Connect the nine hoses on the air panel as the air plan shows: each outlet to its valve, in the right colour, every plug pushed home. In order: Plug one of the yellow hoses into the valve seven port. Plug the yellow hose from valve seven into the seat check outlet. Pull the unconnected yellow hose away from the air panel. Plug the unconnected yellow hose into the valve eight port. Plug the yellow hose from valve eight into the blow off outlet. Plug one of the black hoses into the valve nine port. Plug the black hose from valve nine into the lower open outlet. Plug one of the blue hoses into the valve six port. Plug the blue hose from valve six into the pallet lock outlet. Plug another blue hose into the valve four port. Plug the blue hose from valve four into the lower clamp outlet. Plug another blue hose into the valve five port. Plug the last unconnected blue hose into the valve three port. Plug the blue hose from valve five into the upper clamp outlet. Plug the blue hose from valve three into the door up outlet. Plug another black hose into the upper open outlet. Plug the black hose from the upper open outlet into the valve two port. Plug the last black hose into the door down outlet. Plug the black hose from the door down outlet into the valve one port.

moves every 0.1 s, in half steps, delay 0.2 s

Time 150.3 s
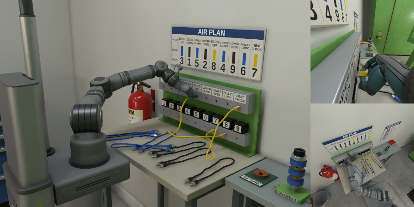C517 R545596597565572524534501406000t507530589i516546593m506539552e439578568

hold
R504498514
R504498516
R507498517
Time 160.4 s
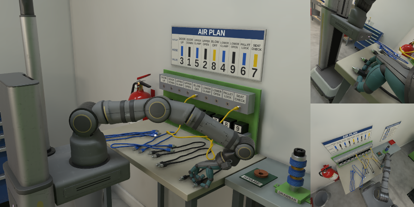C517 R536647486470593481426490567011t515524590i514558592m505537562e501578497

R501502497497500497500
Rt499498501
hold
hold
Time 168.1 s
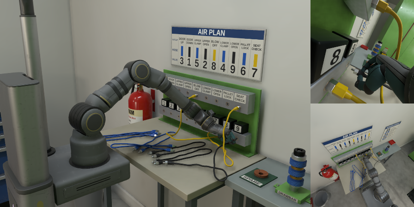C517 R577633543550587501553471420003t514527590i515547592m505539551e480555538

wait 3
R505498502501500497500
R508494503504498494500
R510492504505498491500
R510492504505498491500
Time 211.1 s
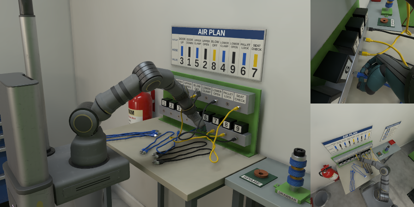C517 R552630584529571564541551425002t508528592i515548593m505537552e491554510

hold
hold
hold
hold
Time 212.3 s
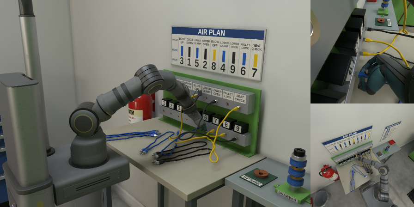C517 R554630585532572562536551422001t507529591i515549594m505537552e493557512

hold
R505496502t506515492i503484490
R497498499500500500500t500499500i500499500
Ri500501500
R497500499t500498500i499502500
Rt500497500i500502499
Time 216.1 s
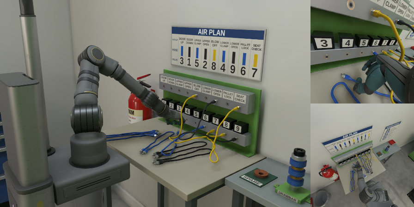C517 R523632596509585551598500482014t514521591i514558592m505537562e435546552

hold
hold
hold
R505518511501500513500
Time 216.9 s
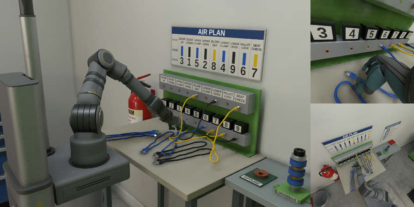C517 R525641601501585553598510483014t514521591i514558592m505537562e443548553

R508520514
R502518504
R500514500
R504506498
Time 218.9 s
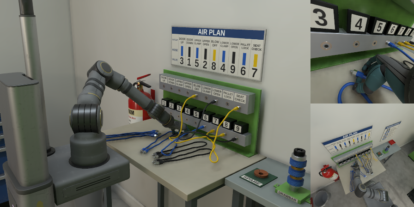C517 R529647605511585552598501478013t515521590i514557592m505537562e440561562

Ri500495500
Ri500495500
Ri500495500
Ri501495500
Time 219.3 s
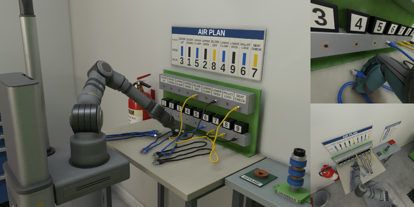C517 R530647604511585552598501478010t515521590i515550592m505537562e440561562

Ri501495500
Ri501495499
Rt499502500i500498499
Rt500514495i502489492m500500498
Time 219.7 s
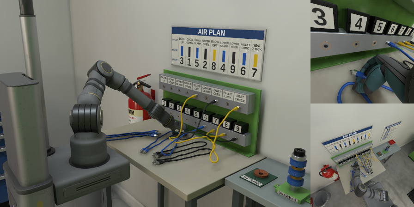C517 R530647604511585552598501478007t516521590i516545592m505537562e440561562

Rt501523489i504482484m500500497
Rt502527485i505478480
Rt502526484i506477478m500500497
hold
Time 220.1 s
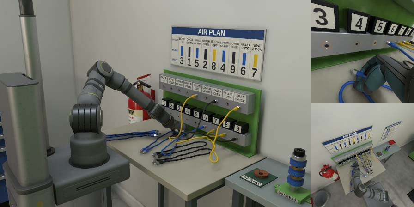C517 R529647605511585552598501478003t516525590i516544592m505537560e440561562

Rt502526483i506476477m500500497
hold
hold
R502500499t503526482i507475476m500500498
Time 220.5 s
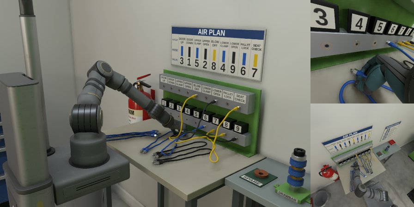C517 R529647605511585552598501478002t516526591i516545592m506537557e440561562

R502494499
R502486499
R502476499m500501498
R492464497497504499500
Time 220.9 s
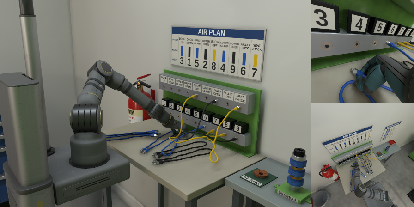C517 R529647605511585552598501478002t516526591i516545593m506537555e440561562

R482452493494508500500
R465434489490514502500
R450420484486518504500
R439412480485522506500
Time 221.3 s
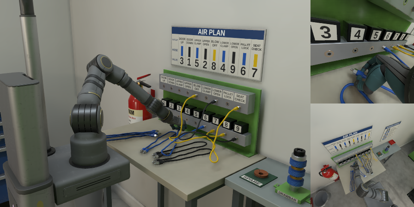C517 R527640604513586550597500475002t516526591i516545593m506538553e441554558

R435410475483524507500
R440412465483528507500
R445416456484530509500
R452418447486530508500
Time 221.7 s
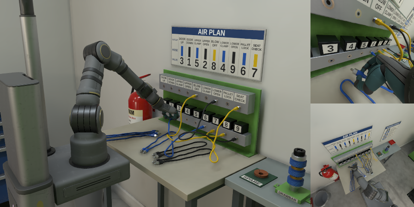C517 R517624600517590540593500462002t516526591i516545593m506538553e442539543

R458418437486530508500
R464420430488532507500
R472422427489532509500
R486430426490528508500
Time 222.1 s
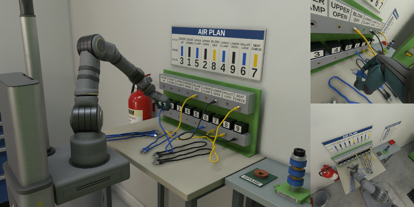C517 R508609590519594529584500446002t516526591i516545593m506538553e440531531

R505438424493524505500
R532448421495520504500
R554458421496516502500
R572466418498512501500
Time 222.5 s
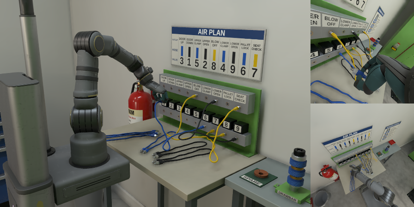C517 R506597576520596522574500433002t516526591i516545593m506538553e440527518

R583472418500508500500
R589478423501508497500
R593484433503506497500
R599492446504506494500
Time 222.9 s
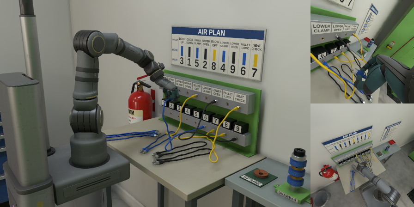C517 R519591561520596520569501428002t516526591i516545593m506538553e442526511

R606500458506508493500
R612510473509508490500
R615518484510508487500
R613524496511506485500
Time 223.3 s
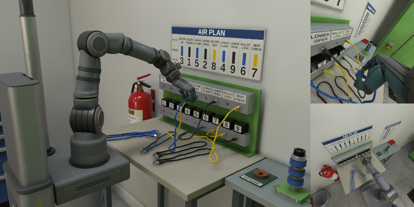C517 R537590552524595522565501424002t517526591i516545593m506538553e444526514

R609528506511506485500
R592530513512504486500
R575528518510502487500
R555520522
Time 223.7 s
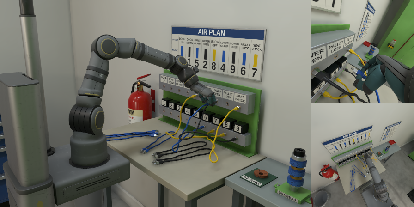C517 R557594551533591526562500422002t517526591i516545593m506538553e452531527

R538512523
R522506517
hold
hold
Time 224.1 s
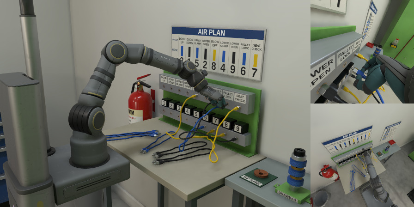C517 R567597555537588529562500421002t517526591i516545593m506538553e459537534

hold
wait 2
R505498502500494500500
R510498504500490500500
R513498505500486500500
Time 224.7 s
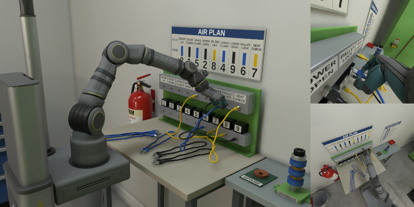C517 R567597556537588529562500421002t517526591i516545593m506538553e460538535

R513498505502486499500
R510498504502490499500
R509500505
R508500503500498500500
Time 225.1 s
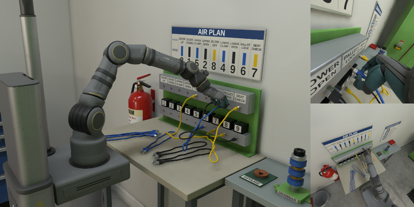C517 R569597557535588532567500426002t517526591i516545593m506538553e462538534

R508500503
R506498504
R506496504t500526482
hold
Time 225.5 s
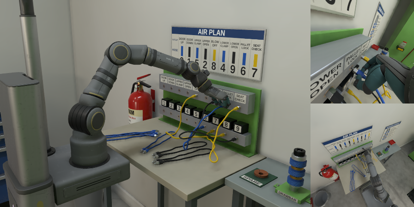C517 R570597557534588533569500428002t517526591i516545593m506538553e463538534

hold
hold
R503498507507506491500
R505498511516514482500
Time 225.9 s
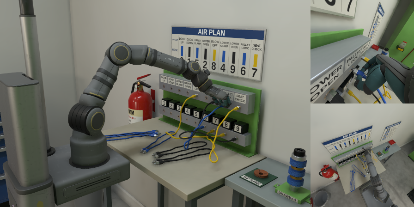C517 R571597557534588533569500428002t516527591i516545593m506538553e463539534

R506498515519518479500
R510498518517516480500
hold
Rt505525482i507473474
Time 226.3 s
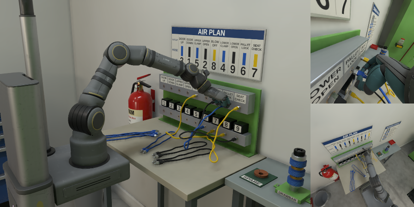C517 R571597558544582537564501423002t514527591i515545593m506538553e461539536

R506496515501500497500
hold
hold
R505496517501504497500
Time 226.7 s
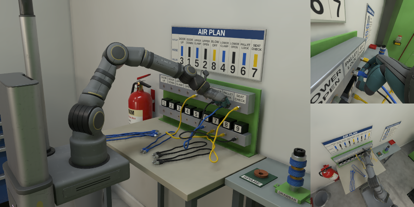C517 R572597558550578538560501420002t512527591i515546593m506538553e460540538

R506494519501510497500
R507494523502512499500
R507496523500512500500
R509496520
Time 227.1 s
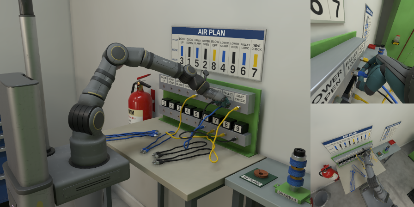C517 R572596559551578536557500418002t511528590i515546593m506538553e460541540

hold
hold
hold
R509498516
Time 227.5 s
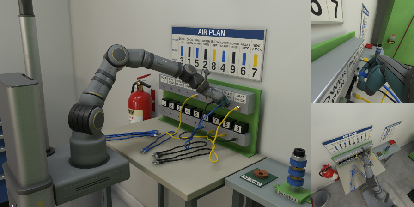C517 R572596559553578533552500415001t510528590i515547594m506538553e460542542

R510498518502500499500
hold
R510498518500502500500
R506498515
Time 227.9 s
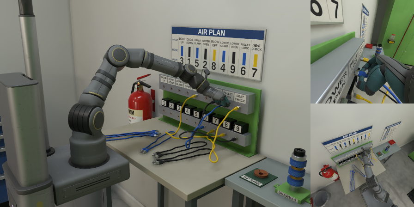C517 R573596560553578533552501414001t511528590i515547594m506538553e460543542

hold
hold
R502498506t506519489i506477482
R498500501500500500500t502507497i502491495
R497500499t500499500i500500501
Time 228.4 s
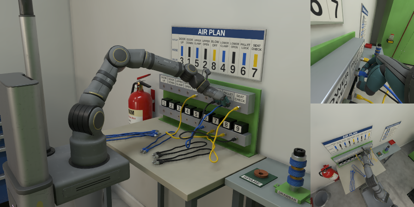C517 R573596560554578532550501414001t510528590i515547594m506538553e461543542

Ri500501500
Rt499498499i499501499
R500500500t500498500i500501499
R497492497t500494500i499506499m500500501
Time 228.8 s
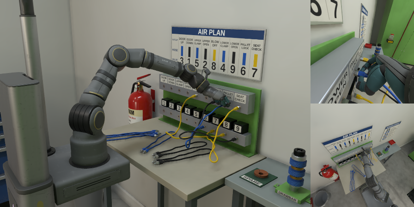C517 R573596560554578532550501414004t511527590i515549595m506538553e460543542

R490482491t502492501i499510498m500499505
R477466481t503496500i499509497m500498506
R466456471t503500500i500503498m500499506
R453448459m500500504
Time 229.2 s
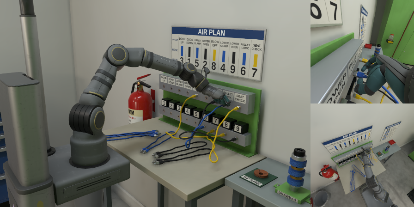C517 R572594559554578532550501414014t511520590i514557593m506537556e459542541

R447454455m500500503
R460472467
hold
hold
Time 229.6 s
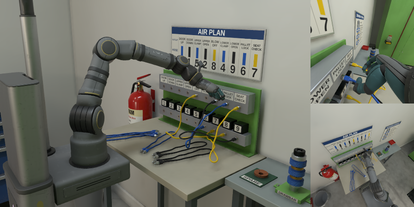C517 R563586552554578532550501414013t514521590i514558591m506536561e452534534

R502500499
hold
B500501500
B499508500
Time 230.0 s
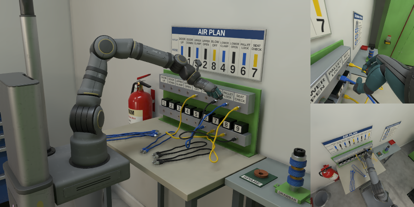C517 R562585551554578532550501414013t514521590i514558591m506536562e450533532

B498521500
B496536500
B495548500
B494555500
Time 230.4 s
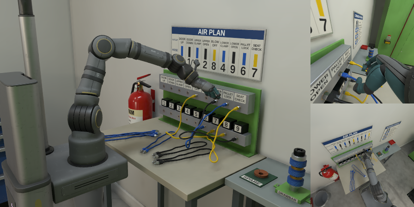C517 R558585555554578532550501414013t514521590i514558591m506536562e447533535

B494557500
B494555500
B495547500
B497535500
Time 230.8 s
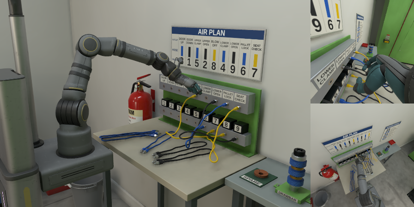C517 R541585573554578532550501414013t514521590i514558591m506536562e432533551

B498521500
hold
hold
hold
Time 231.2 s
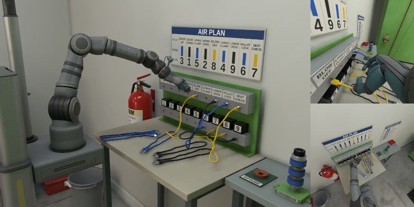C517 R532585582554578532550500414013t514521590i514558591m506536562e421533562

hold
hold
hold
hold
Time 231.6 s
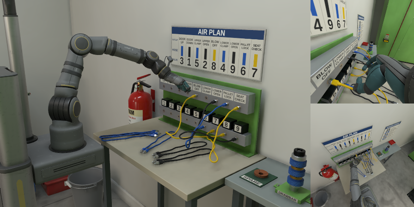C517 R532585582554578532550501414013t514521590i514558591m506536562e421533562

R509486505499490503500
R515474509497476503500
R513472505494450507500
R504484498490430513500
R494494492485416515500
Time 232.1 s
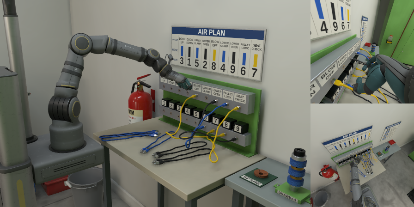C517 R534582583549579536558500419013t514521590i514558591m506536562e421532561

R486500488481412512500
R481506486480412509500
R479512485477414507500
R477518486477414503500
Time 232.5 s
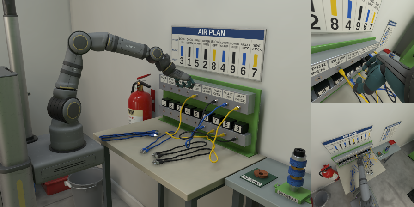C517 R532582582521587545590501457013t514521590i514558591m506536562e424528548

R474522485477412501500
R472526484480412498500
R469530483481414497500
R467532483485414495500
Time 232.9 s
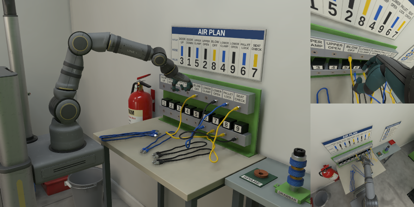C517 R526586579497593536600500509013t514521590i514558591m506536562e426528542

R464534482487414495500
R464536481491414493500
R464540481493414494500
R463540479496414495500
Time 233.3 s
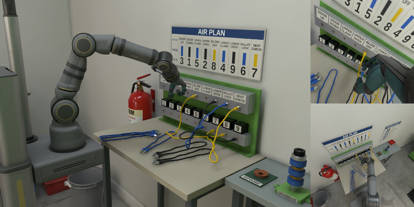C517 R520591576485597521581500559013t514521590i514558591m506536562e431529540

R463542479497414497500
R460544478499416498500
R460546478500416500500
R460546478500416504500
